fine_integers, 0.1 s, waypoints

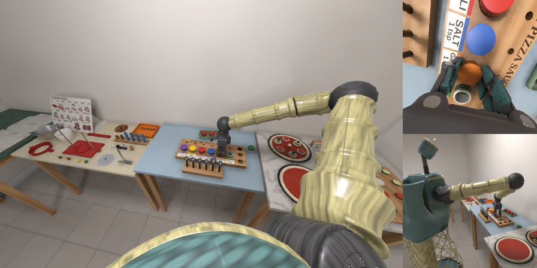R 619 -397 61, 1 -1 -100, 82 -57 1, 46. Base. Head -24 41. Camera 125 -34 742, 69 -31 -66, -41 -91 0
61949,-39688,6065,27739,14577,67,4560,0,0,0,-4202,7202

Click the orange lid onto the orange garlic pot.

61942,-39690,7591,27712,14693,48,3373,2,2,2,-4076,7155
